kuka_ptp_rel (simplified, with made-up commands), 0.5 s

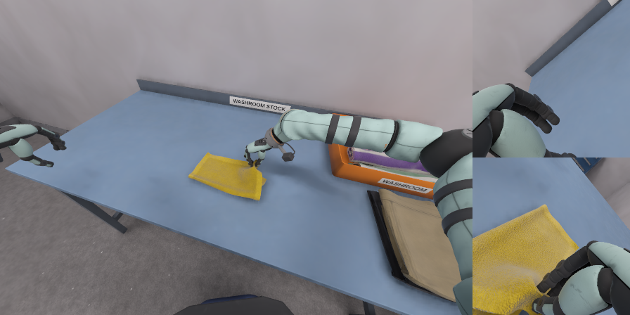R joints 90 62 -80 97 116 -52 -5, 552 -115 874, -1 -3 -100, 38 92 -3, 4, tips 12 30 105, 18 47 106, 3 47 105. L joints 83 115 -70 122 92 -49 54, 500 402 1013, 18 0 -98, -98 1 -18, 36, tips 13 -15 105, 17 -63 105, 3 -63 105. Torso joints 179. Base. Head -6 34. Camera 190 -8 1295, 68 -8 -73, -10 -100 2

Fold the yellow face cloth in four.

R: PTP_REL {A1 0.81, A2 0.59, A3 0.00, A4 1.49, A5 -0.25, A6 -0.30, A7 1.61}
R: GRIP(0.0)
R: SET_middle({middle_x -0.1, middle_y -1.0, middle_z 0.4})
L: GRIP(36.0)
